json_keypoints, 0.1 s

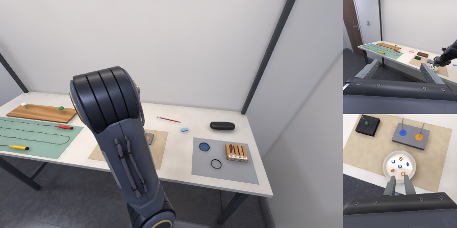R 234 -450 875, 19 -45 -87, -93 -38 -1, 22. L 382 32 1104, 47 -87 -13, -88 -47 -1, 110. Camera -16 -84 1509, 12 -74 -66, -99 -16 0
{"right": {"points": [211.0, -395.4, 979.2, 253.1, -441.8, 874.7, 214.6, -457.6, 874.5]}, "left": {"points": [326.2, 136.8, 1120.1, 325.1, 1.3, 1103.9, 439.7, 62.6, 1104.8]}}

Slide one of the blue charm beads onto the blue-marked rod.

{"right": {"points": [210.3, -394.1, 965.9, 250.9, -441.0, 861.0, 212.1, -456.2, 861.1]}, "left": {"points": [326.3, 136.4, 1120.2, 325.2, 0.9, 1104.0, 439.8, 62.2, 1105.0]}}
